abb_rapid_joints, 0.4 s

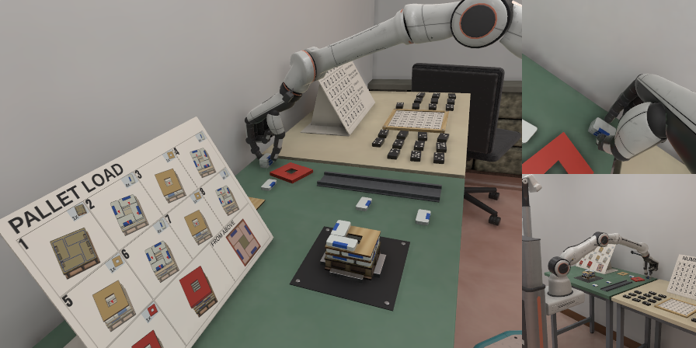R joints 11 59 51 2 39 -28, 905 -121 35, 1 0 -100, 100 -1 1, 12, tips 21 43 176, 22 91 178, 9 61 105, -14 57 93, -30 55 85. Torso joints 479. Base. Camera 419 871 483, 41 -81 -42, -90 -42 -9
MoveAbsJ [11.2,58.6,51.4,1.7,39.0,-28.4], vmax, fine, tool0;
g_MoveTo 12.1;
Set_thumb [21.5,42.7,176.5];
Set_index [21.7,90.7,178.2];
Set_middle [9.1,61.5,105.2];
Set_ring [-13.8,57.4,93.4];
Set_little [-30.1,55.1,84.8];
Set_torso [479.0];
Set_base [0.0,0.0,0.0];

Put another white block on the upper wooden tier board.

MoveAbsJ [11.1,56.2,52.7,2.3,40.6,-30.7], vmax, fine, tool0;
g_MoveTo 0.0;
Set_thumb [21.5,45.0,175.7];
Set_index [21.7,85.9,177.5];
Set_middle [9.0,61.9,105.2];
Set_ring [-13.8,57.6,93.0];
Set_little [-30.2,55.4,84.4];
Set_base [0.1,0.1,0.0];
